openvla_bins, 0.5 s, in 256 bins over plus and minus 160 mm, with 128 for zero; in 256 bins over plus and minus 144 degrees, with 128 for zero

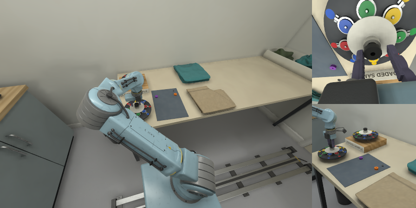R -118 -5 748, 0 67 74, -97 19 -17, 41. Camera 639, 0 -67 -74

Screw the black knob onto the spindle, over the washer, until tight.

127 124 133 128 110 108 144
